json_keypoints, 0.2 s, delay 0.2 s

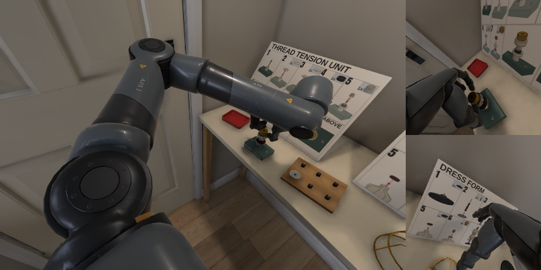R 592 -163 227, 0 0 -100, 88 -48 0, 96, tips 17 -13 122, 29 106 123, 6 107 125, -18 107 121. L 544 259 80, 0 0 -100, -19 -98 0, 19, tips 18 -21 107, 26 -70 109, 6 -45 66, -13 -41 58. Camera 106 62 471, 49 55 -67, 75 -66 0
{"right": {"points": [591.9, -163.7, 346.9, 541.2, -135.1, 227.0, 642.8, -191.1, 226.9], "thumb": [16.8, -12.7, 121.9], "index": [29.1, 106.0, 123.5], "middle": [5.6, 107.0, 124.6], "ring": [-18.0, 106.8, 121.1]}, "left": {"points": [544.4, 259.0, 200.3, 540.4, 239.6, 80.3, 548.0, 278.2, 80.3], "thumb": [17.6, -21.5, 106.8], "index": [26.1, -70.2, 108.9], "middle": [5.6, -44.6, 65.5], "ring": [-13.4, -41.0, 58.0]}}

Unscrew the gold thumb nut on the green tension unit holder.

{"right": {"points": [591.5, -163.7, 347.2, 540.9, -135.1, 227.3, 642.5, -191.2, 227.2]}, "left": {"points": [546.4, 260.2, 199.4, 529.7, 246.6, 79.6, 562.2, 270.9, 79.2], "thumb": [17.8, -20.9, 106.7], "index": [25.9, -71.9, 108.9], "middle": [5.6, -43.7, 74.9], "ring": [-13.2, -40.4, 66.3]}}
